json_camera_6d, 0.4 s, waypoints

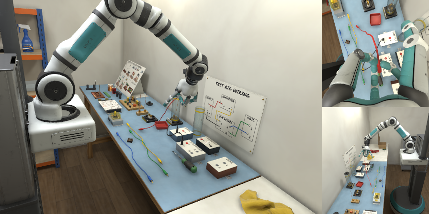R 105 -31 1154, -24 60 76, 66 68 -32, 5, tips 0 -3 131, 89 -29 145, 12 15 131, -7 5 131, -89 -29 145. Base. Camera 665, 7 -93 -36
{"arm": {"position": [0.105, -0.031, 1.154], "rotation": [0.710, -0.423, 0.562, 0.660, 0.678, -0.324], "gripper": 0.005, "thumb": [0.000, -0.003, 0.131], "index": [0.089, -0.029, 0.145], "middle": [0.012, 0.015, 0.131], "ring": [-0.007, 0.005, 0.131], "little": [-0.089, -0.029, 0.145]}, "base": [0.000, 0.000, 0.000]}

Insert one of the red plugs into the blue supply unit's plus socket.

{"arm": {"position": [0.131, -0.017, 1.288], "rotation": [0.763, -0.477, 0.437, 0.584, 0.797, -0.150], "gripper": 0.000, "thumb": [0.000, 0.008, 0.120], "index": [0.089, -0.029, 0.145], "middle": [0.005, 0.008, 0.124], "ring": [0.003, -0.004, 0.121], "little": [-0.089, -0.029, 0.145]}, "base": [0.000, 0.000, 0.000]}
